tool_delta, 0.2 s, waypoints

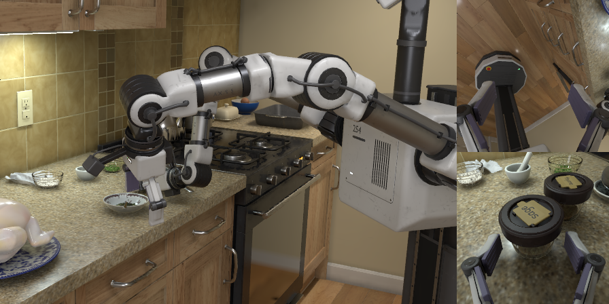R -229 529 1862, -73 33 60, 64 1 77, 82. L -138 354 1107, -4 92 38, -52 -35 78, 92. Camera 554, 1 22 98, 100 -4 0

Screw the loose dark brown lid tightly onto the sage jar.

R509501460501499499500 L500500500500500500500
